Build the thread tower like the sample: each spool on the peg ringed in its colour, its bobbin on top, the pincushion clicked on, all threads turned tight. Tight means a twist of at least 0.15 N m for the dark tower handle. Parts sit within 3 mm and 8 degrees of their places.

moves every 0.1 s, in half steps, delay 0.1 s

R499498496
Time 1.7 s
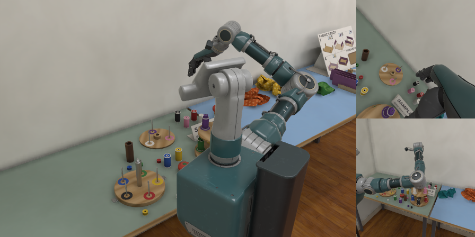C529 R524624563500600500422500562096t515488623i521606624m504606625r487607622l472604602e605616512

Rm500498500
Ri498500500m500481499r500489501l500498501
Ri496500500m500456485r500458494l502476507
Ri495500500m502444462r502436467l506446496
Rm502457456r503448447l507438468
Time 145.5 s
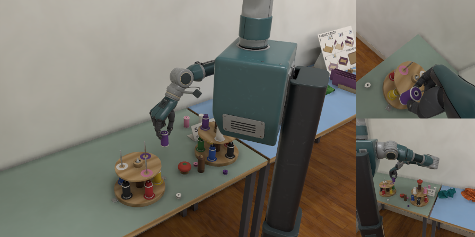C529 R484660513500600500427500431012t515529624i515568625m507544563r490542556l478542551e575605566

R421452498
R431476498
R455504497
R479522497
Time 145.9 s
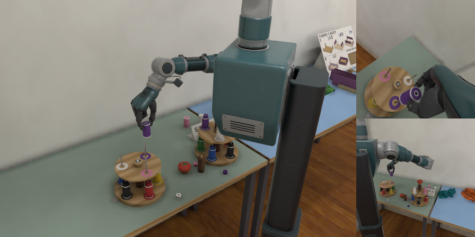C529 R469652513501600500427500431012t515529624i515568625m507544563r490543556l478542551e559610565

R497520496
hold
R502500498
hold
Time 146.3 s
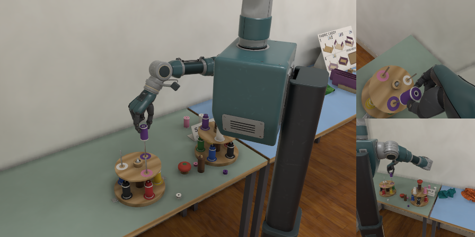C529 R467655513500600500427500431012t515529624i515568625m507544563r490543556l478542551e557612564

R500500498
R500506498
R500514498
R500522498
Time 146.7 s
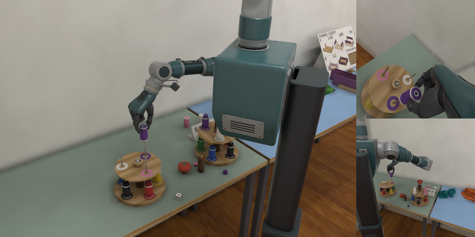C529 R467656514500600500427500431012t515529624i515568625m507544563r490543556l478542551e557613564

R502528498
R501544496
R501560496
R501568496
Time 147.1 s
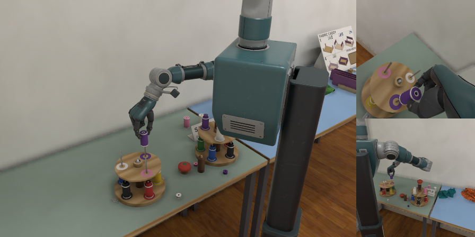C529 R467664514501600500427500431012t515529624i515568625m507544563r490543556l478542550e558615563

R502562498
R502546498
R502528498
R501510496
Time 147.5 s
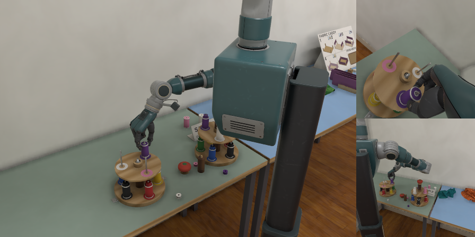C529 R467675514500600500427500431012t515529624i515568625m507544563r490543556l478542551e559619561

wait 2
Rt501510497i501490497
R500498498t501504499i501496499
Rt500499500i500501500
Rt500499500
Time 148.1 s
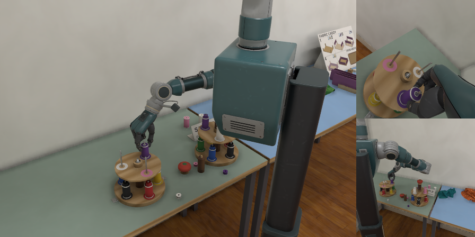C529 R467676514500600500427500431013t515528624i515568625m507544563r490543556l478542550e559620560

Rt500498500i500502500
Rt500498500i500502500
Rt500494500i500505500m500500501r500499501l500500501
Rt500494500m500499505r500498504l500498504
Rm500500506l501497504
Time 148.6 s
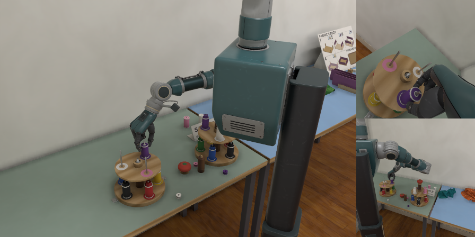C529 R467676514500600500427500431018t515525624i515571625m507545563r490543556l478542551e559620560

Rm500500506r500498506l500499503
R502486498m500500506r500500504l501498503
R502470498m499499505r500500504l501498503
R508452499500504500500r500501503l501498503
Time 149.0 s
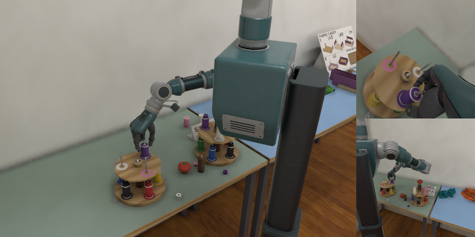C529 R467675514500600500427500431024t515520624i515574625m507544570r490540562l478540555e559619560

R516444498500510500500r500500502l500500502
R541456502500528500500m500500501r500500502
R568478506502546500500l500501501
R590504509502560500500r500499501l500501501
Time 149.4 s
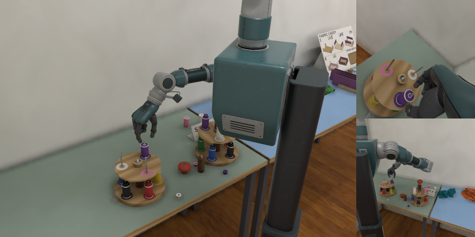C529 R470665514500600500421500439024t515520624i515574625m506543574r490541565l479538558e563615563

R596520508500566500500
R598530508500568500500
R598534508500568500500
R598536508500568500500
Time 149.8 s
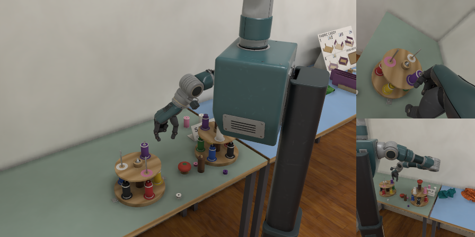C529 R490668517500600500402500479024t515520624i515574625m506543574r490540566l478539559e583606564

R596536508500568500500
R597540510502570498500
R597544512502570498500
R599550512502570500500
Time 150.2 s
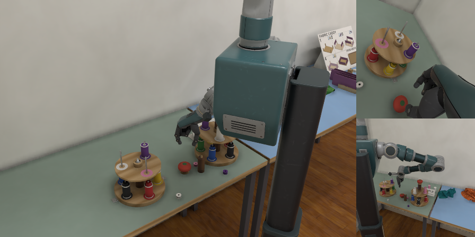C529 R510676519500600500404500528024t515520624i515574625m506543574r490540566l478539559e596600561

R598554510502570500500e535516477
R598558510502570498500e534524473
R597560512502568498500e537526466
R591562511502564498500
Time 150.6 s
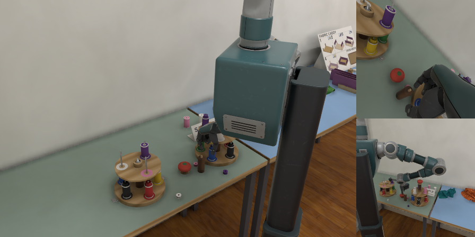C529 R530686521499600499429500570024t515520624i515574625m506543574r490540566l478539559e603603556

R582564508502556498500
R557560506502540498500
R531550504500522498500
R510532501500510498500
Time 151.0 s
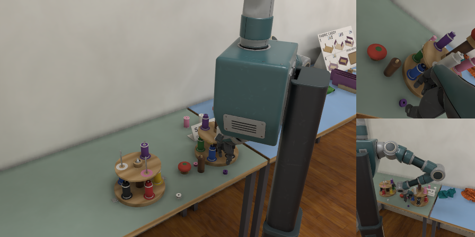C529 R547699523499600500460500592024t515520624i515574625m506543574r490540566l478539559e610610548

hold
hold
hold
R500514498t501503500i500496500
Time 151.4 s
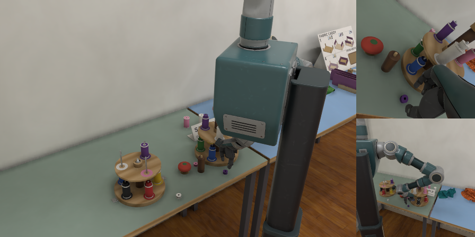C529 R548703524500600500465500594024t515520624i515574625m506543574r490540566l478539559e611612546

R500530498t501504499
R500542498t500502500i499498500
R498544498t500503499i500497499
R498538498t500507499i500493498m500500498r500500498l501500499
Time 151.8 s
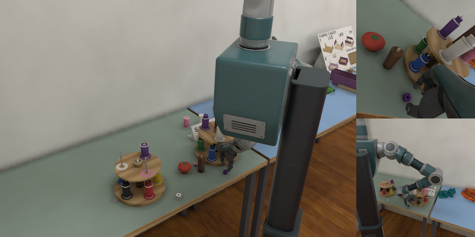C529 R548708524500600500465500593019t515523624i515571625m506543574r490540566l478539559e612615543

R500526498t500500501i500499500m500501500r500500501l501500500
R500514498t500498501r500500501
R500504498r500500501l500500501
Rt500497500i500502501m500500501
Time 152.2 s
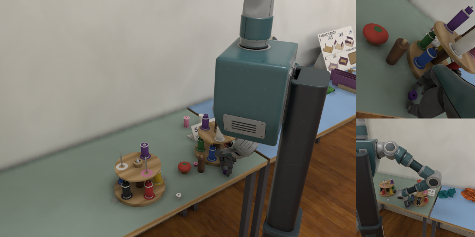C529 R548714524500600500464500593016t515526624i515569625m506544573r490540566l479539559e612619541

Rt500497500i500503501
Rt500503500i500499500
R498500498t500505500i500496500
R498498498
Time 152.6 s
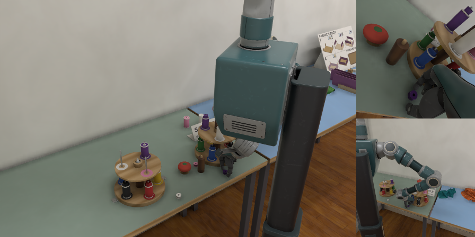C529 R548714523500600500464500593018t515523624i515569625m506543574r490540566l479539559e612619541

Rt500505500i500496500
Rt500504500i500495500
R500498500t500504500
Rt500504500i500495500
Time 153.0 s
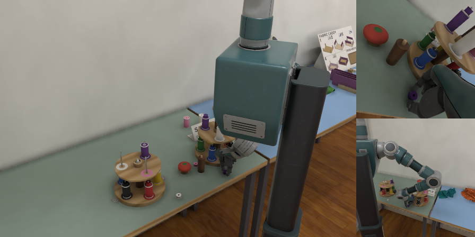C529 R548714523500600500464500593010t515529624i516565625m506543574r490540566l479539559e612619541

Rt500501499i500498499
Rt501505498i501494498m500500499r500500498l500500499
Rt501508497i501492497m500500497r500500497l500500497
Ri501493498l501500497
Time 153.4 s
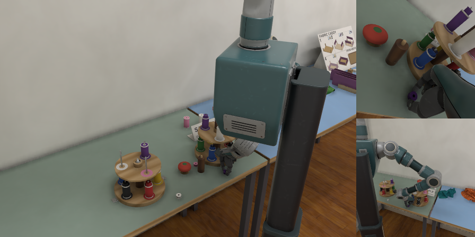C529 R548714524500600500464500593008t515530624i516562625m506544574r490540566l479539559e612618541

Rm500500497r500500497
R500498498m500500497r500500497l501501498
R500490498t500504499i500497499m500500497l500500498e496492511
R498478498m500500497r500500497l500500498e494486515
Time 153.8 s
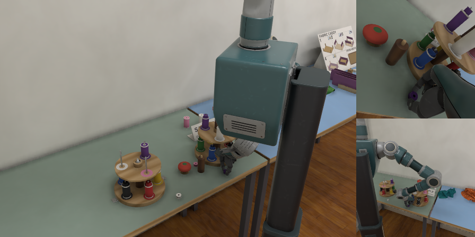C529 R548713524500600500464500593006t515532624i516562625m506544571r490540562l479539556e612618541

R498462498i500496499m500500497r500501498l500501498e497476521
R498450498e499468522
R500452498e497468523
R500462498
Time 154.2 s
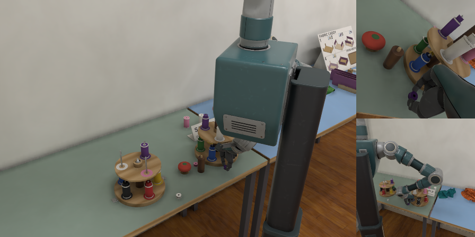C529 R548706523500600500464500593007t515531624i515563625m506544567r490541559l479541554e611614545

R498478498
hold
hold
hold
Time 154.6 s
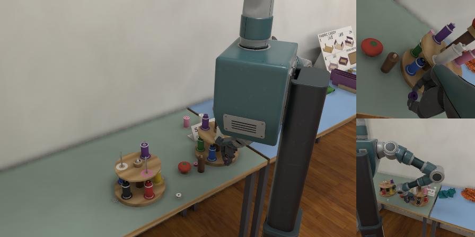C529 R548701523500600500464500593007t515531624i515563625m506544567r490541559l479541553e611611547

hold
hold
R498500500
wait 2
R500500498
hold
R498498498
R492484497
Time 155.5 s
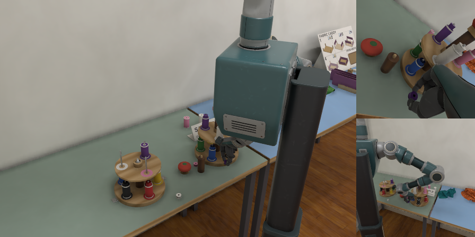C529 R548701524500600500464500593007t515531624i515563625m506544567r490541559l479541553e611611547

R479468497500498500500
R454454493500496500500
R432446490500494500500
R413440487500492500500
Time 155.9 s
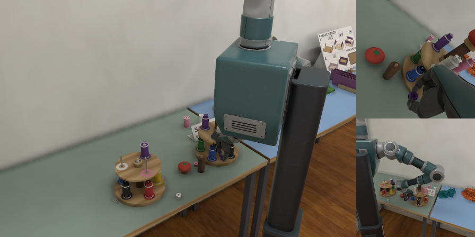C529 R542694523500600500463500593007t515531624i515563625m506544567r490541559l479541553e610611548

R407440485502490500500
R405442486500490500500t500503500i501495499r499501500l500500501e454558491
R405442486500492500500e442564490
R403444486500492500500
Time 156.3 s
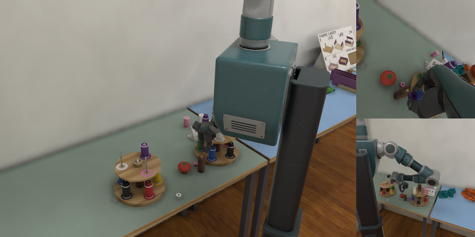C529 R523682521500600500457500590007t515531624i515562625m506544567r490541559l479541554e603622546

R401446484500490500500t500505499
R401448484500490502500
R401450484500490502500
R399456485500490500500e388544484
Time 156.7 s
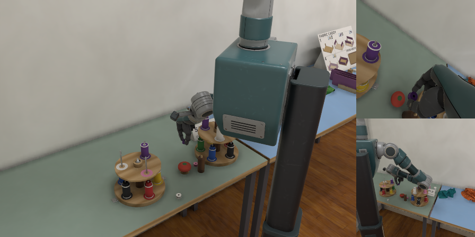C529 R503670518500600500451500587007t515531624i516562625m506544566r490541560l478541554e586637541

R397460485500490500500e383530487
R396462483500490502500
R399466485500490502500
R411476485500492500500
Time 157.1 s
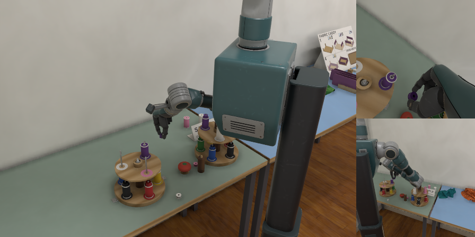C529 R481662515500600500445500583007t515531624i516562625m506544566r490541560l478541554e562644538

R427488487500494500500t501506499
R454510491500496502500t501507498i501494498l500500499
R479524495t501508498i501493498m500501499r500501499
R497522496i501492498m500501498r500501498l500500498
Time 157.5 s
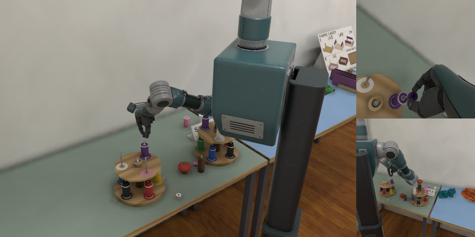C529 R467662513500600500442500581006t515531624i516562625m506544566r490541559l478541554e547645534

R502508498t501504499i500495499m500500499
Rl501500500
Rm500499501r500500501
Rm500500501
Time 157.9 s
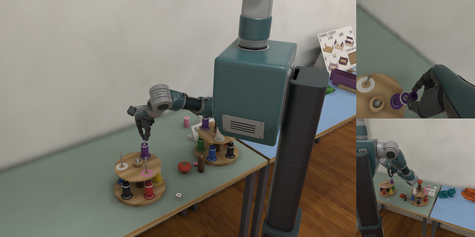C529 R467664513500600500442500581007t515531624i515562625m506544565r490542558l478541553e548646533

hold
R504498497
hold
hold
R501498496
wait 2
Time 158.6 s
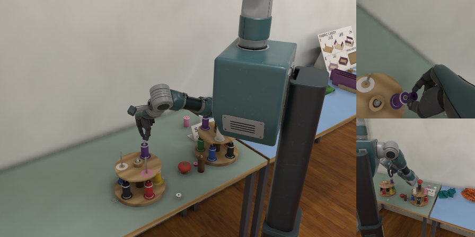C529 R467663513500600500442500581007t515531624i515562625m507544566r490542559l479541553e548646534

R500500498
R495504497
R493506497
R497508496
R502508498
